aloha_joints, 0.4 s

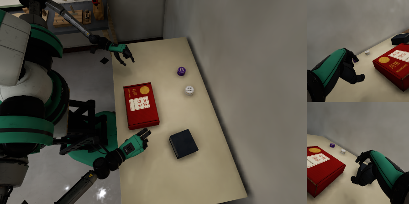R joints 45 102 -66 138 -34 -13 130, 434 -220 163, 41 41 -82, 83 22 52, 50, tips 15 14 124, 24 79 126, 7 79 125, -10 40 66, -21 39 59. L joints 37 106 -60 138 -56 -15 155, 427 236 161, 41 -42 -81, -83 19 -52, 32, tips 15 -15 124, 15 -79 125, 6 -44 74, -10 -40 66, -21 -39 60. Torso joints 238. Base. Camera 455 -387 854, 9 43 -90, 98 -19 1
[0.639, 1.853, -1.051, 2.414, -0.983, -0.270, 2.697, 0.33, 0.015, -0.015, 0.124, 0.015, -0.079, 0.125, 0.006, -0.044, 0.074, -0.010, -0.040, 0.066, -0.021, -0.039, 0.060, 0.793, 1.775, -1.145, 2.416, -0.601, -0.226, 2.268, 0.52, 0.015, 0.014, 0.124, 0.024, 0.079, 0.126, 0.007, 0.079, 0.125, -0.010, 0.040, 0.066, -0.021, 0.039, 0.059, 0.238, 0.000, 0.000, 0.000]

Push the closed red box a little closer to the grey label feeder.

[0.664, 1.904, -1.065, 2.414, -0.987, -0.253, 2.725, 0.33, 0.014, -0.015, 0.124, 0.014, -0.079, 0.125, 0.006, -0.044, 0.074, -0.010, -0.040, 0.066, -0.022, -0.040, 0.059, 0.793, 1.775, -1.145, 2.416, -0.601, -0.226, 2.268, 0.52, 0.015, 0.014, 0.124, 0.024, 0.079, 0.126, 0.007, 0.079, 0.125, -0.010, 0.041, 0.066, -0.021, 0.040, 0.058, 0.237, 0.000, 0.000, 0.000]
